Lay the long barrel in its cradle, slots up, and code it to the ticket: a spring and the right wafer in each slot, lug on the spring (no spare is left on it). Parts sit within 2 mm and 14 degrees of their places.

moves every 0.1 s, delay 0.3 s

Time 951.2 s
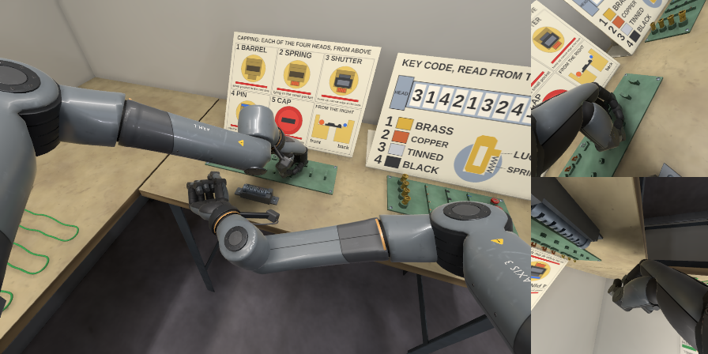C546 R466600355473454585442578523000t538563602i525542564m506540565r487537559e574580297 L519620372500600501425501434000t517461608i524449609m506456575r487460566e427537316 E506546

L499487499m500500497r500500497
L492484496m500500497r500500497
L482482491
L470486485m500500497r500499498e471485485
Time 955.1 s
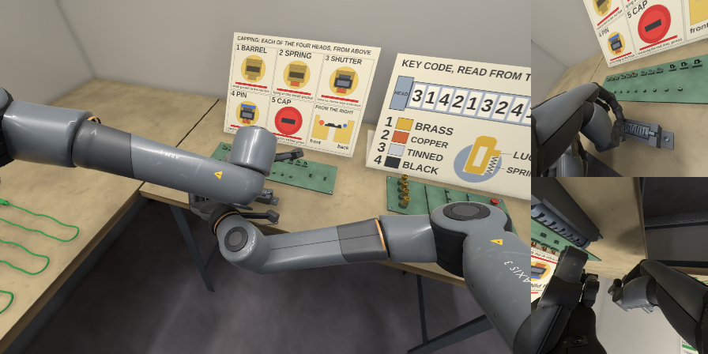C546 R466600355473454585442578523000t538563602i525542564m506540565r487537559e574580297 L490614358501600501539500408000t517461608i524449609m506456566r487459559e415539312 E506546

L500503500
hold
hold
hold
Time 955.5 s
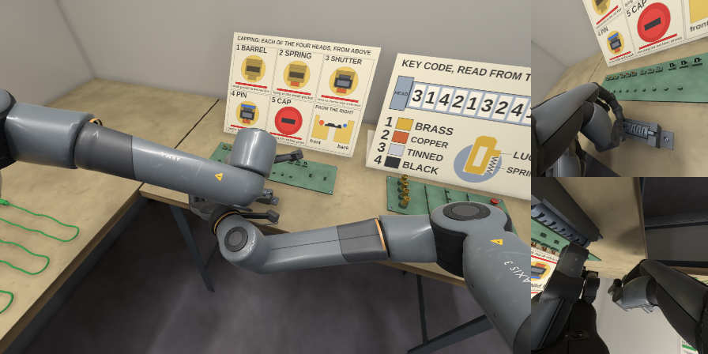C546 R466600355473454585442578523000t538563602i525542564m506540565r487537559e574580297 L490616358501600501539500408000t517461608i524449609m506456566r487459559e415540312 E506546

Lt501498499i500502499
Lt501500500i500501500
Lt500501500i500499500
Lt500504500i501494500m500500502r500500502
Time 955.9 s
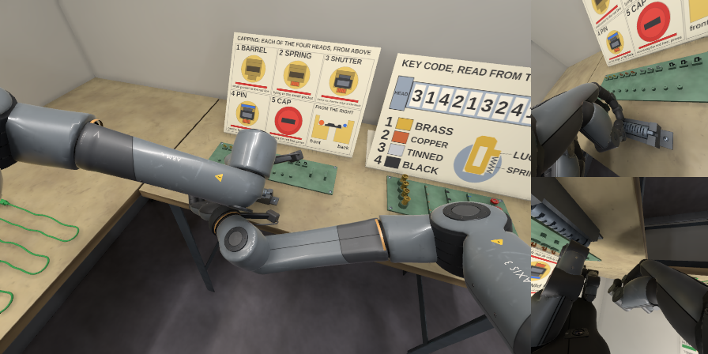C546 R466600355473454585442578523000t538563602i525542564m506540565r487537559e574580297 L490616358501600501539500408000t517461608i524449609m506456566r487459559e415540312 E506546

Lt500509500i501489499m500500505r500501505
Lt500507500m500500506r500501506
Lt500503500m500500506r500501505
Lr500500503
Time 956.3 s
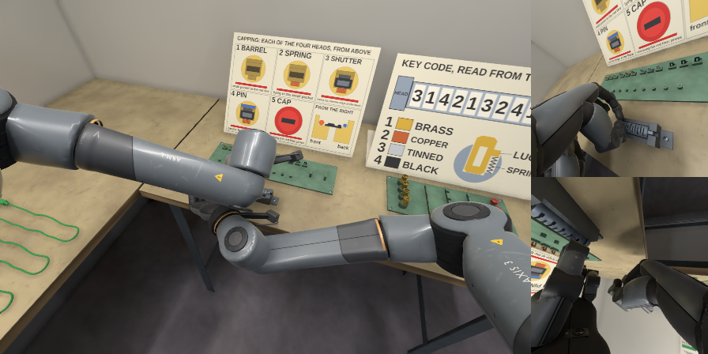C546 R466600355473454585442578523000t538563602i525542564m506540565r487537559e574580297 L490616358501600501539500408000t517464608i525446609m506456567r487459560e415540312 E506546

L500498500
L500496500m500500501r500500501
L502494505500502501500
L505493513500506501500e504494501
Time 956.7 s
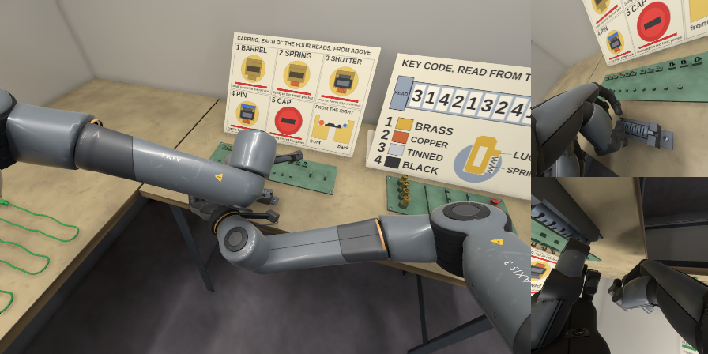C546 R466600355473454585442578523000t538563602i525542564m506540565r487537559e574580297 L490616358501600501539500408005t517469608i525438609m506456574r487460566e415540312 E506546

L509495522500510500500e506496502
L512499530500514500500e506500503
L514501537500518499500e508502504
L515502540500520499500
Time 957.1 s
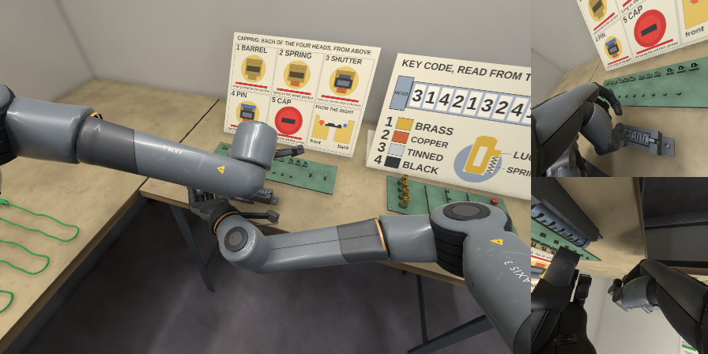C546 R466600355473454585442578523000t538563602i525542564m506540565r487537559e574580297 L491613362500600501534501406005t517469608i525438609m506456575r487460566e415538312 E506546

L515502541500520500500
L514502538501518500500
L512504532501515499500
L509507525501512499500
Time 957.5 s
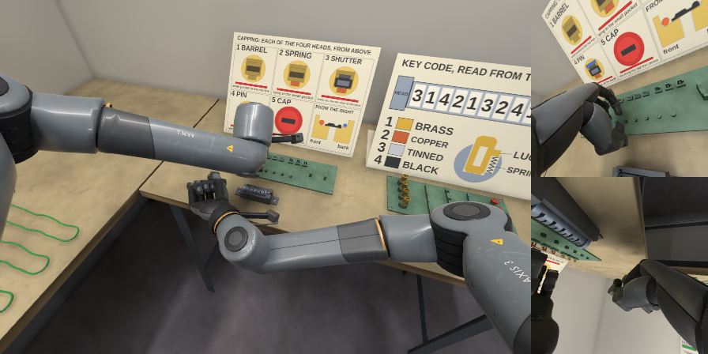C546 R466600355473454585442578523000t538563602i525542564m506540565r487537559e574580297 L498614378500600500507500400005t517469608i525438609m506456575r487460566e419539314 E506546

L506510516501508499500e509504503
L503511507e506503502
L501508502e502506501
hold
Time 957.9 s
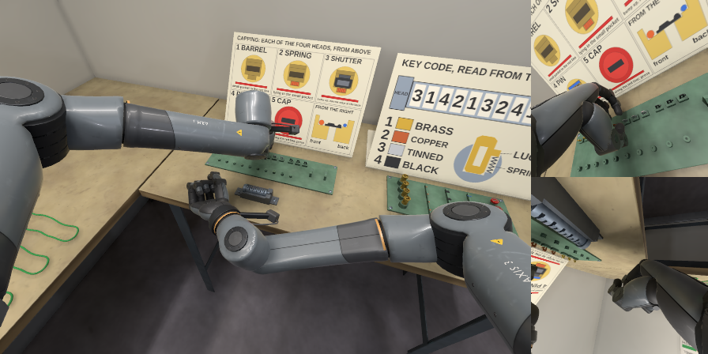C546 R466600355473454585442578523000t538563602i525542564m506540565r487537559e574580297 L502616390500600500486500401005t517469608i525438609m506456575r487460566e425543316 E506546

L500501500
hold
hold
hold
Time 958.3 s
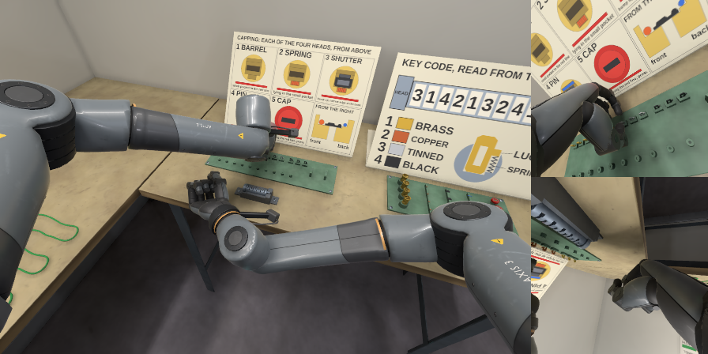C546 R466599355473454585442578523000t538563602i525542564m506540565r487537559e574580297 L503619392500600501485501401005t517469608i525438609m506456575r487460566e427544317 E506546

Lt500495499i500505500
hold
Li500505500
Lt500497500i500505500
Li500505500
Lt500497500i500505500
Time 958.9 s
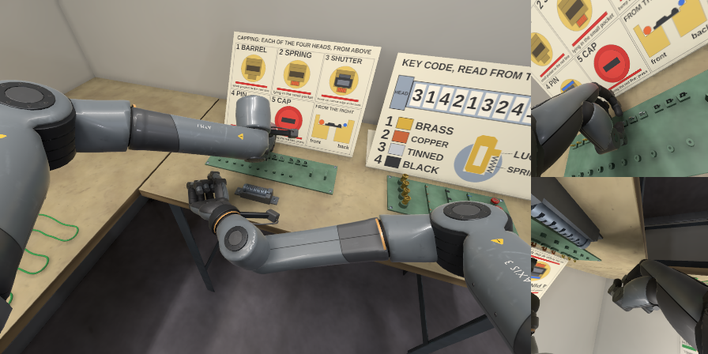C546 R466599355473454585442578523000t538563602i525542564m506540565r487537559e574580297 L503619392501600501485501401000t517465607i525442609m506456575r487460566e427544317 E506546

Lt500496500
Lt500496500
Lt500501500
Lt501499498i500503498m500500499r500500499
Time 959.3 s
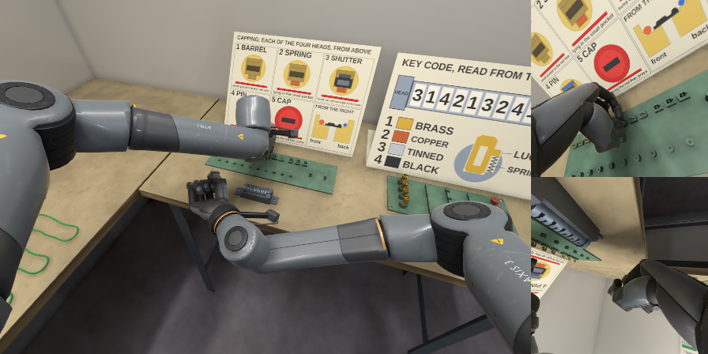C546 R466599355473454585442578523000t538563602i525542564m506540565r487537559e574580297 L503619392501600501485501401000t517462608i524448609m506456575r487460566e427544317 E506546

Lt501498498m500500497r500500497
Lt501496498i500504498
L500498499m500500497r500500497
L500495500m500500497r500500497
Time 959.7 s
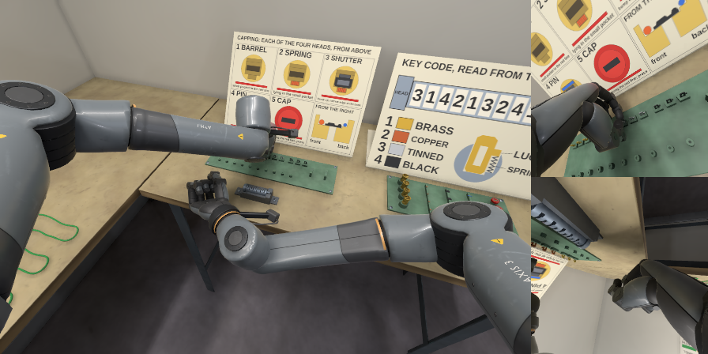C546 R466599355473454585442578523000t538563602i525542564m506540565r487537559e574580297 L503619392501600501485501401000t517461608i524449609m506456574r487460566e427544317 E506546

L500489500m500500497r500500497
L500484499m500500497
L498480494500493500500m500500497r500499498
L495479487500483500500
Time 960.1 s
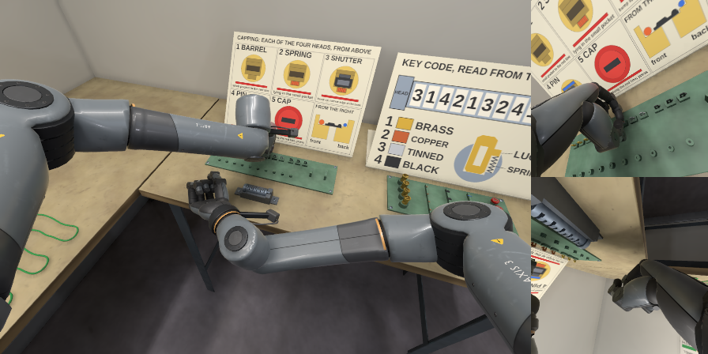C546 R466600355473454585442578523000t538563602i525542564m506540565r487537559e574580297 L503618392501600501485501401000t517461607i524450609m506456570r487460562e427544317 E506546

L493485480500475501500r500499499e501488499
L492493476499470501500r500499499e507490501
L491498475499468501500
L491500475500468501500
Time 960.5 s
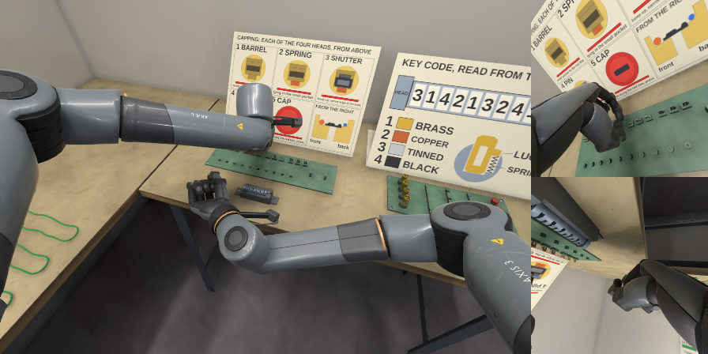C546 R466600355473454585442578523000t538563602i525542564m506540565r487537559e574580297 L502610389501600501497501400000t517461607i524450609m506456567r487459560e425540316 E506546

L491500474500468501500
L491501474499468500500e511501503
L491500474499468500500e512500503
L491500474499468501500e512501503
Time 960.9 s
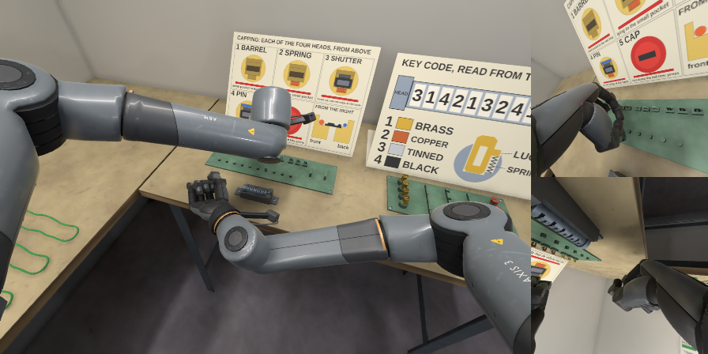C546 R466600355473454585441578523000t538563602i525542564m506540565r487537559e574580297 L498608378500600501542500409000t517461607i524450609m506456566r487458559e428538316 E506546

L491500475499468501500
L491500475499468501500e511498502
L492502476499470501500e513489501
L494505480500475501500e514483500
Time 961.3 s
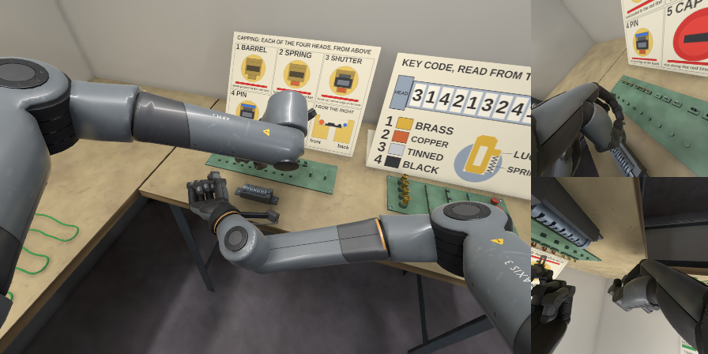C546 R466599355473454585442578523000t538563602i525542564m506540565r487537559e574580297 L494608367501600500579499439000t517461607i524450609m506456566r487458559e431538317 E506546

L495505486500483501500e511484499
L497503494499492500500e507489499
L499502499e504493499
Le503497500
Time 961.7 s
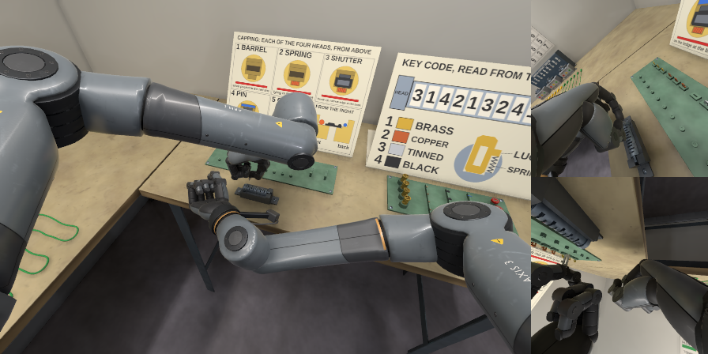C546 R466600355473454584442578524000t538563602i525542564m506540565r487537559e574580297 L490609357500600501597500477000t517461607i524450609m506456566r487458559e436534318 E506546

hold
hold
hold
L500503500
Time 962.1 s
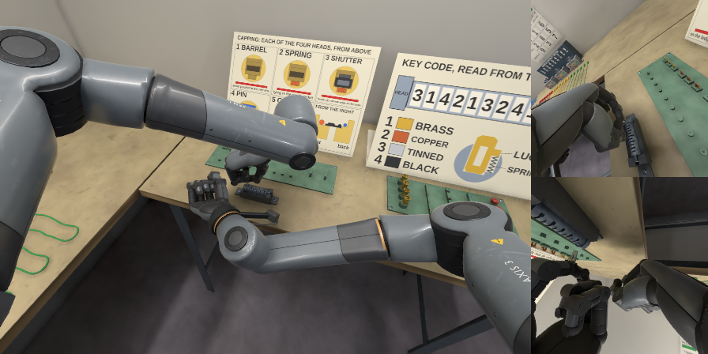C546 R466600355473454585442578523000t538563602i525542564m506540565r487537559e574580297 L489610356500600500599500484000t517461607i524450609m506456566r487458559e438531317 E506546

L501505500
L501505500
L500504500501500500500
L500503500
L500502500
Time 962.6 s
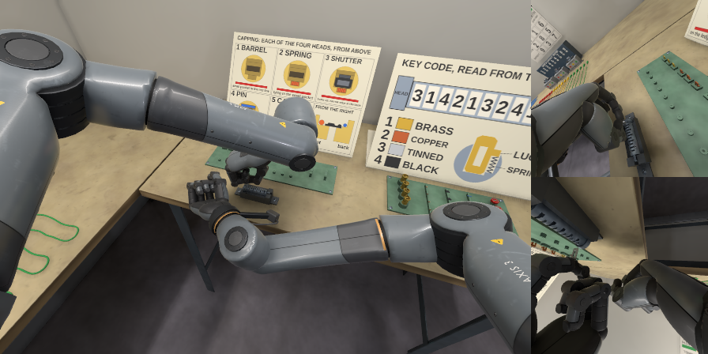C546 R466600355473454585442578523000t538563602i525542564m506540565r487537559e574580297 L490612356500600500599500484000t517461607i524450609m506456566r487458559e438532317 E506546

L500501500
L500501500
hold
hold
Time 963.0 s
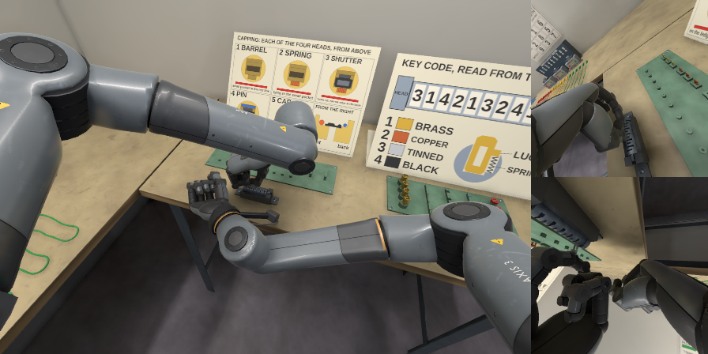C546 R466600355473454585442578523000t538563602i525542564m506540565r487537559e574580297 L490613356500600500599500484000t517461607i524450609m506456566r487458559e438532318 E506546

L500502500
L500504500
L500505499
L500504499t501497499i500503499
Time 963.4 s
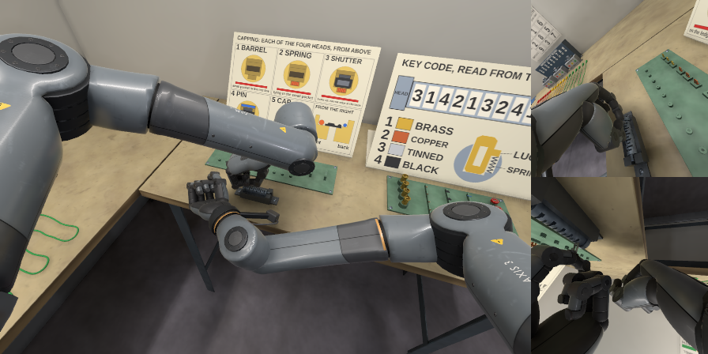C546 R466600355473454585442578523000t538563602i525542564m506540565r487537559e574580297 L490614356500600500599500484000t517461607i524450609m506456566r487458559e438532318 E506546

Lt500499500i500501500
Lt500501500i500499500
Lt500504500i501494500m500500503r500501503
L500500500t500509501i501489500m500500505r500501505
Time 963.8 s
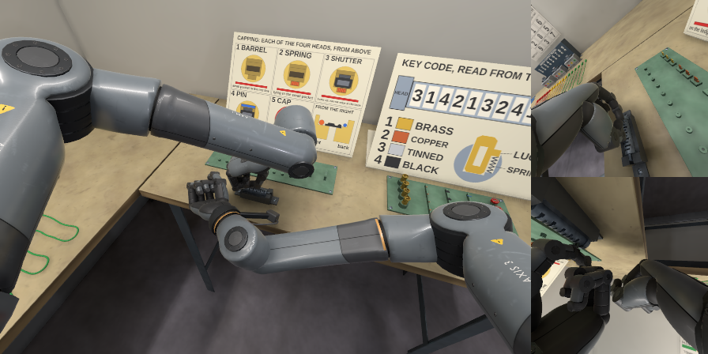C546 R466600355473454585442578523000t538563602i525542564m506540565r487537559e574580297 L490615356500600501599500484000t517461607i524450609m506456566r487458559e439533318 E506546

Lt500507500m500500506r500501505
Lt500504500m500500505r500501504
Lr500500503
Lm500500502r500500502
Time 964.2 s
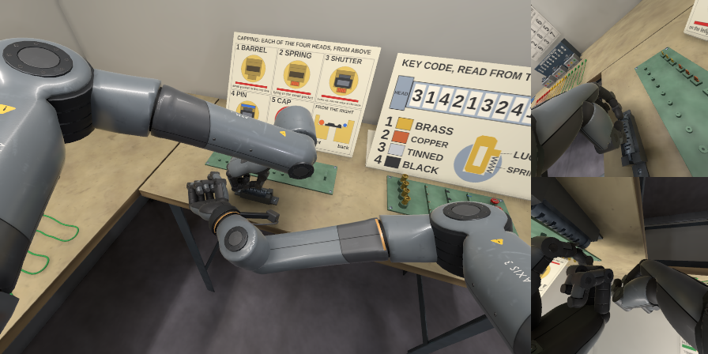C546 R466600355473454585442578523000t538563602i525542564m506540565r487537559e574580297 L490615356500600501599500484000t517465608i525444609m506456569r487459561e439533318 E506546

L500497500
L499493503500503500500r500500501
L497493511500511500500
L496495518500519500500
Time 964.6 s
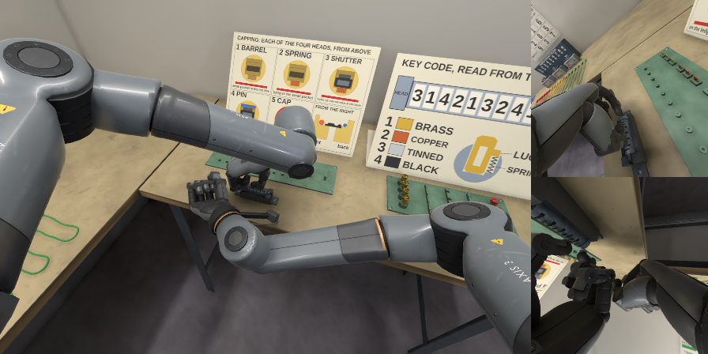C546 R466600355473454585442578523000t538563602i525542564m506540565r487537559e574580297 L490615356500600500599500484006t517469608i525438609m506456574r487460566e439534318 E506546

L495497523500524500500
L494499525500526500500
L494501525500526500500e486496496
L493501525500526500500e484495495
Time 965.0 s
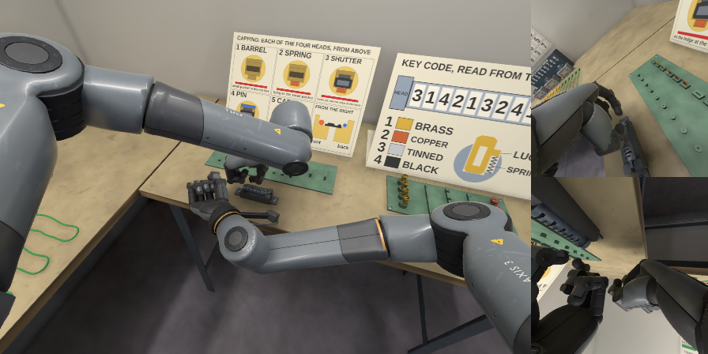C546 R466600355473454585441578523000t538563602i525542564m506540565r487537559e574580297 L489613360500600500595500469006t517469608i525438609m506456575r487460567e436532317 E506546

L494500525501527500500e483497495
L494501525501527499500e483499495
L493502525500526499500
L493501526500526499500
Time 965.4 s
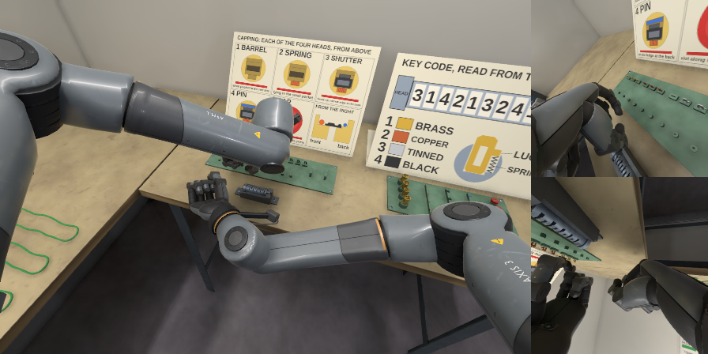C546 R466600355473454585442578523000t538563602i525542564m506540565r487537559e574580297 L486613371500600499576500435006t517469608i525438609m506456575r487460567e430530316 E506546

L494501525501526499500
L494501525501527499500
L493500526501526499500e489502496
L494501526501526499500e492502497
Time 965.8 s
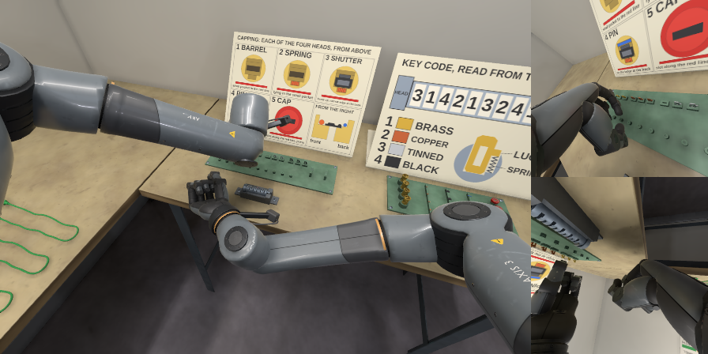C546 R466600355473454585442578523000t538563602i525542564m506540565r487537559e574580297 L484613382500600499545500411006t517469608i525438609m506456575r487460567e423531314 E506546

L494505524501525499500e495505499
L495509520500522500500
L497511513500513499500
L499511506501505499500
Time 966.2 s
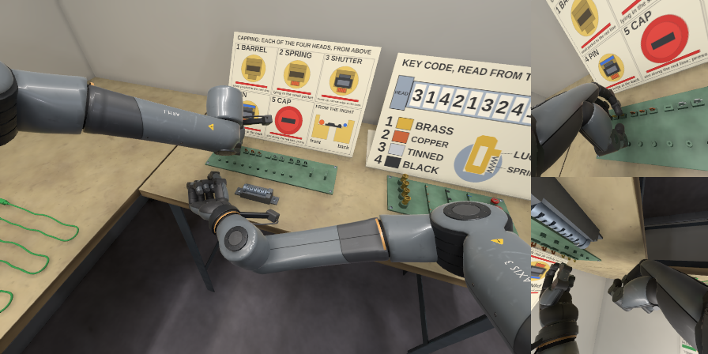C546 R466600355473454585442578523000t538563602i525542564m506540565r487537559e574580297 L481614394500600500507500400006t517469608i525438609m506456575r487460567e419532312 E506546

L500507501
L500503500500500500500
hold
hold
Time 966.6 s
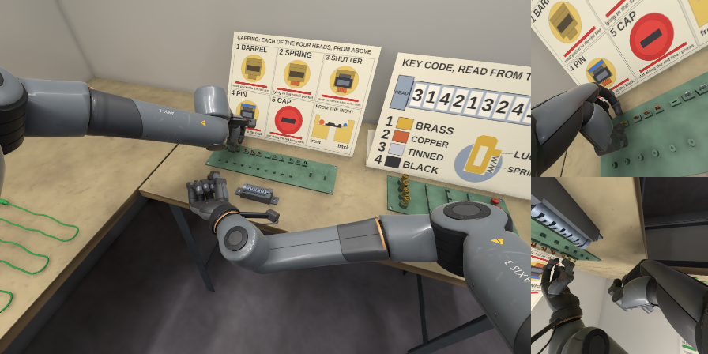C546 R466600355473454585442578523000t538563602i525542564m506540565r487537559e574580297 L480618399500600500485500401006t517469608i525438609m506456575r487460567e419535313 E506546

hold
Lt500495500i499505500
hold
Li499506500
Lt500497500i499506500
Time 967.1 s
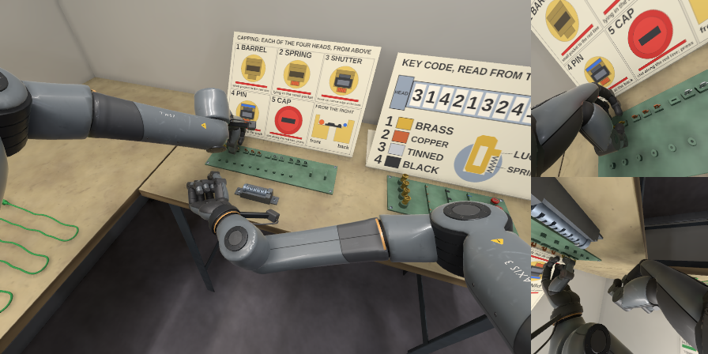C546 R466599355473454585442578523000t538563602i525542564m506540565r487537559e574580297 L480619400500600500485500401006t517469608i525438609m506456575r487460567e419536313 E506546

Lt500497500i499506500
Lt500497500
Lt500496499i500502499
Lt500495499
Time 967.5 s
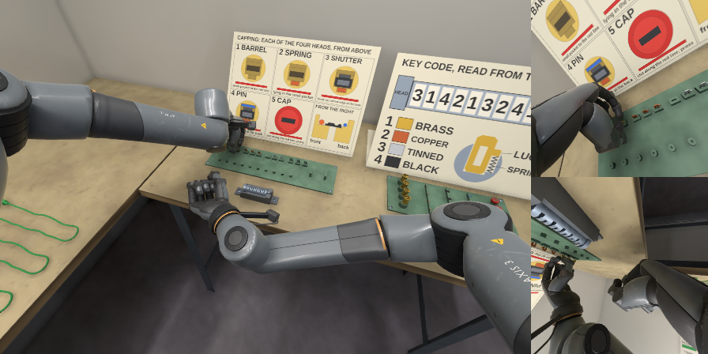C546 R466599355473454585442578523000t538563602i525542564m506540565r487537559e574580297 L480619400500600500485500401000t517464608i525445610m506456575r487460567e419536313 E506546

Lt500500499i500502499
Lt501499499i500503498m500500498r500500498
L500497500t501498498i500504497m500500497r500500497
L500494500i500504498m500500497
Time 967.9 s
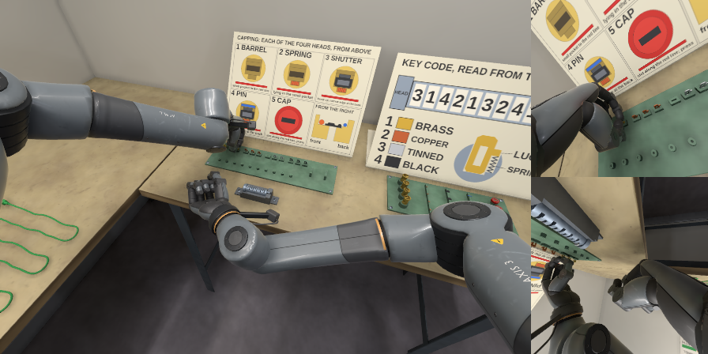C546 R466599355473454585442578523000t538563602i525542564m506540565r487537559e574580297 L480619400500600500485500401000t517461608i524449609m506456575r487460567e419536313 E506546

L500489499500501500500m500500497r500500497
L500483498m500500497r500500497
L502480493500507500500m500500497r500500497
L505481483500517500500m500500497r500500497
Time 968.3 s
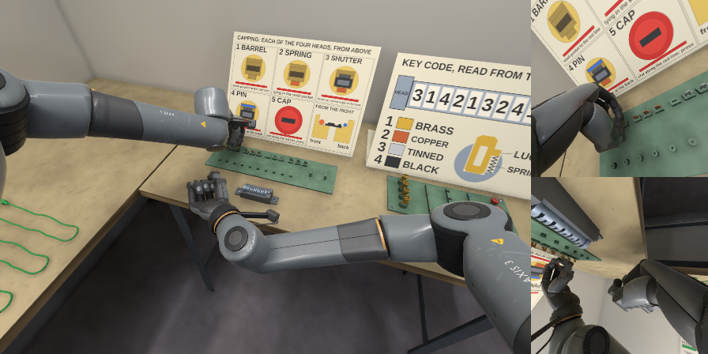C546 R466600355473454585442578523000t538563602i525542564m506540565r487537559e574580297 L480618400500600500485500401000t517462607i524450609m506456572r487460564e419535313 E506546

L507485476500525500500m500500497r500499498e484485488
L508493471500530500500m500499498e486488489
L509498470499532500500r500499499e488491490
L509501469499533500500e490495492
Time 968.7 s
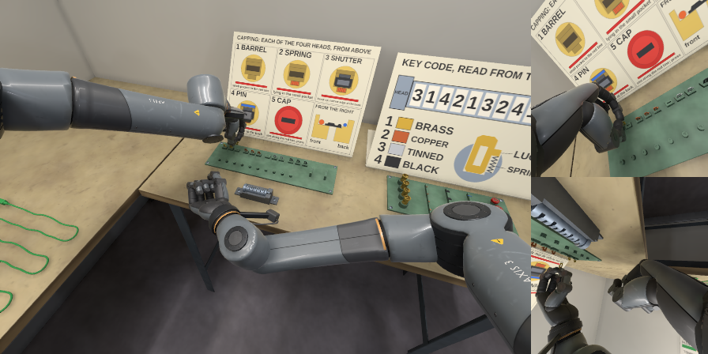C546 R466600355473454585441578523000t538563602i525542564m506540565r487537559e574580297 L481610396500600501472501404000t517462607i524450609m506456568r487459560e415531310 E506546

L510500470500533499500e491499494
L510500469499532500500
L510500469499532500500
L509500469499533500500
